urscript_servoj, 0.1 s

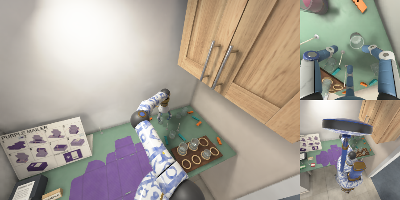R joints -22 81 -77 73 76 81 11, 613 -129 881, -2 -1 -100, 50 -86 0, 68, tips 0 -42 146, 37 21 146, -36 21 146. Torso joints 572. Base. Head -14 40. Camera 23 131 1607, 75 -18 -64, -24 -97 0
servoj([-0.3868, 1.4108, -1.3462, 1.2825, 1.3256, 1.4121, 0.1880])
rq_move(133)
set_thumb([0.000, -0.042, 0.146])
set_index([0.037, 0.021, 0.146])
set_middle([-0.036, 0.021, 0.146])
set_torso([0.572])
set_base([0.000, 0.000, 0.0000])
set_head([-0.2406, 0.6953])

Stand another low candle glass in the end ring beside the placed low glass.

servoj([-0.3396, 1.4443, -1.3311, 1.1623, 1.3563, 1.4074, 0.2539])
rq_move(132)
